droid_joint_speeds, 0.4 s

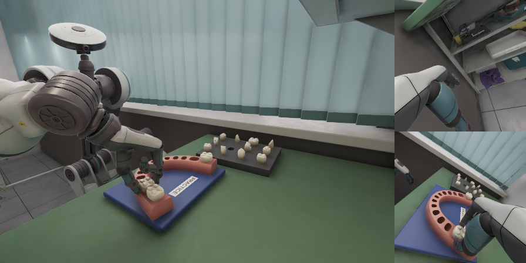R joints 80 70 -61 91 110 -71 -45, 667 -430 1167, 1 2 -100, 48 88 3, 15, tips 21 34 152, 23 83 154, 9 56 78. L joints -17 3 -12 141 -10 -77 11, 352 127 845, 0 0 -100, -100 0 0, 119, tips 21 14 152, 30 -130 154, 6 -130 154. Torso joints 553. Base. Camera 933 -763 1423, -33 89 -30, 94 34 -4

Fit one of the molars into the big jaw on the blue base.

[0.03, 0.00, 0.02, 0.02, 0.00, -0.04, 0.04, 0.85, -0.005, -0.030, 0.005, -0.005, 0.035, 0.008, 0.000, 0.000, 0.000, -0.01, 0.00, 0.01, 0.00, 0.01, 0.01, 0.00, 0.00, 0.000, 0.000, 0.000, 0.000, 0.000, 0.000, 0.000, 0.000, 0.000, 0.001, 0.000, 0.000, 0.000]
